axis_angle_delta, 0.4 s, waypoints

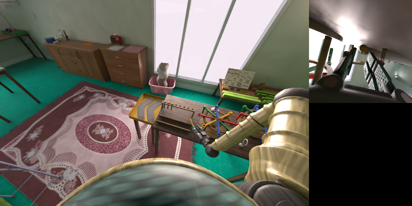R 555 -439 46, 95 2 -30, -2 100 1, 33. Base. Head -8 46. Camera 130 -12 868, 69 -9 -72, -14 -99 0

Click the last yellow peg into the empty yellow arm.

position: 2.6 0.1 -1.3; rotation: 0.05 0.02 -1.00 0.5
base: 0.0 0.0 0.0
head: 0.1 0.0
